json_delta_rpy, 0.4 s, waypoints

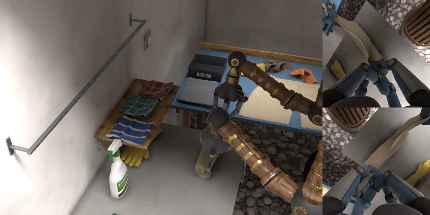R 490 -282 1063, 9 24 -97, 100 0 9, 0, tips 0 -10 178, -25 0 113, 0 7 176, 16 0 147. L 479 -61 1053, 7 -41 -91, -100 0 -8, 0, tips 0 4 174, -25 0 113, 0 -14 180, 16 0 147. Base. Camera 279 1205 2206, 27 -76 -59, -95 -32 -1

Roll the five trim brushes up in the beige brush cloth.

{"right": {"position": {"x": 3.6, "y": -0.5, "z": -0.4}, "rotation": {"roll": -0.1, "pitch": 0.5, "yaw": 0.0}, "thumb": {"thumb_x": 0.0, "thumb_y": 7.1, "thumb_z": -4.3}, "index": {"index_x": -0.8, "index_y": 0.0, "index_z": 1.3}, "middle": {"middle_x": -0.2, "middle_y": -3.4, "middle_z": -1.7}, "ring": {"ring_x": 3.9, "ring_y": 0.0, "ring_z": -4.5}}, "left": {"position": {"x": 6.7, "y": 0.1, "z": 0.6}, "thumb": {"thumb_x": 0.0, "thumb_y": -2.2, "thumb_z": -1.2}, "index": {"index_x": -0.8, "index_y": 0.0, "index_z": 0.7}, "middle": {"middle_x": 0.8, "middle_y": 11.3, "middle_z": -6.0}, "ring": {"ring_x": 3.8, "ring_y": 0.1, "ring_z": -4.2}}}
